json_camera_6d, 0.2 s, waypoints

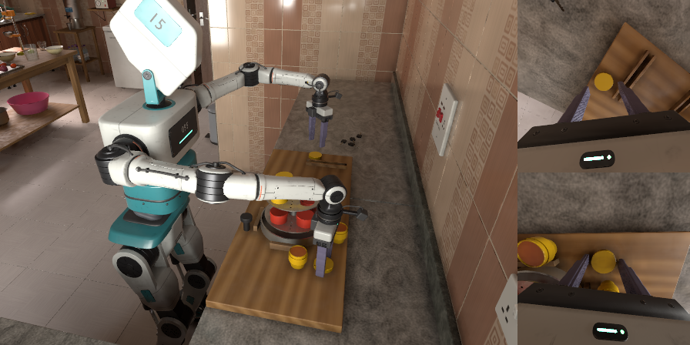R 190 264 1097, 1 85 52, -39 48 -78, 71. L 253 -139 1636, 1 86 52, 46 45 -76, 69. Base. Camera 832, -1 -86 -51
{"right": {"position": [0.190, 0.264, 1.097], "rotation": [0.920, 0.197, -0.338, -0.391, 0.483, -0.783], "gripper": 0.071}, "left": {"position": [0.253, -0.139, 1.636], "rotation": [0.889, -0.244, 0.387, 0.457, 0.455, -0.765], "gripper": 0.069}, "base": [0.000, 0.000, 0.000]}

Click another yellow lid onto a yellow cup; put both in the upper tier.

{"right": {"position": [0.190, 0.264, 1.097], "rotation": [0.920, 0.196, -0.339, -0.391, 0.483, -0.783], "gripper": 0.031}, "left": {"position": [0.253, -0.139, 1.635], "rotation": [0.889, -0.244, 0.387, 0.457, 0.454, -0.765], "gripper": 0.069}, "base": [0.000, 0.000, 0.000]}
